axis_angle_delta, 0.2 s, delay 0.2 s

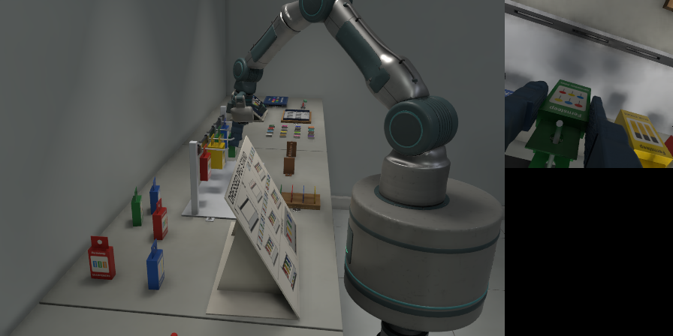R 592 -346 152, 18 3 -98, -16 99 0, 49. Base. Camera 127 1090 611, 25 -90 -34, -96 -27 1

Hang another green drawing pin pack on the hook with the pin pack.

position: 2.1 0.4 -0.2; rotation: -0.30 -0.95 0.10 0.1; gripper: 3.9
base: 0.0 0.0 0.0
